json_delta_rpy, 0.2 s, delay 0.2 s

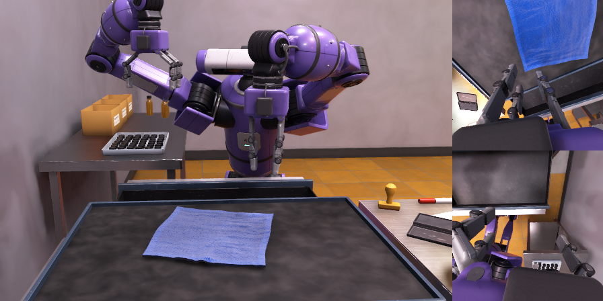R 420 -248 384, 0 0 -100, 0 -100 0, 128. L 697 112 260, 0 0 -100, -2 -100 0, 36. Camera 1583 181 521, -95 -17 -26, -18 98 0

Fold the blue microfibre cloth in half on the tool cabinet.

{"left": {"position": {"x": 18.4, "y": -0.4, "z": -25.2}}}
